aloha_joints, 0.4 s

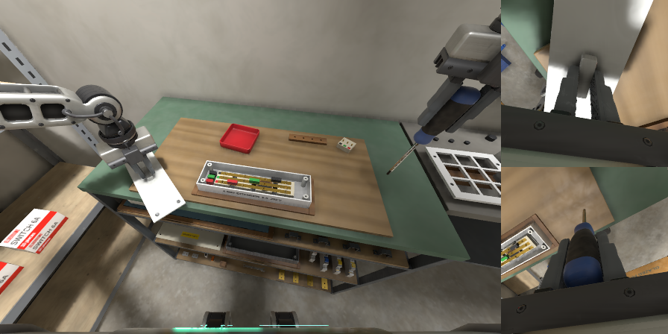R joints 114 70 -90 112 -74 107 -107, 370 -315 266, 0 0 -100, -47 -88 0, 29. L joints 104 56 -124 102 -87 67 82, 436 294 45, 0 0 -100, 63 -78 0, 15. Torso joints 462. Base. Head 0 50. Camera 117 0 450, 64 0 -77, 0 -100 0
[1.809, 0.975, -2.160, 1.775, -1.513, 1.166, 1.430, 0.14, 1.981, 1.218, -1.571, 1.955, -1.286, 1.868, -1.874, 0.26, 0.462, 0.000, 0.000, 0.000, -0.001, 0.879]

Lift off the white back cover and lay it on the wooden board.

[1.777, 0.964, -2.166, 1.763, -1.532, 1.134, 1.438, 0.00, 1.982, 1.218, -1.571, 1.955, -1.285, 1.869, -1.874, 0.00, 0.462, 0.000, 0.000, 0.000, 0.000, 0.878]
